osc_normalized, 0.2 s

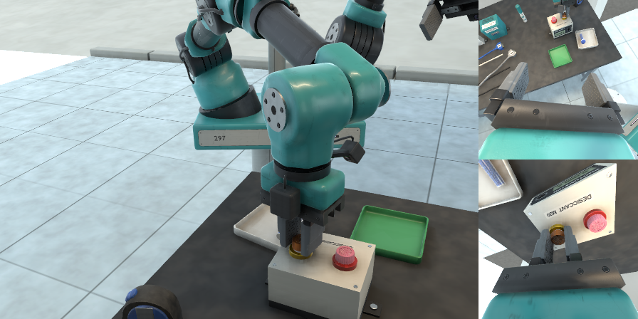R 792 27 95, 0 0 -100, 59 81 0, 22. L 485 302 314, 67 -50 -55, -71 -66 -26, 94. Camera 1275 -5 450, -89 -8 -44, -7 100 -5

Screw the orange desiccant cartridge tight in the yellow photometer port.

[0.000, 0.001, 0.000, -0.011, 0.005, -0.620, 1.00, 0.000, 0.000, 0.000, 0.000, 0.000, 0.000, -1.00]
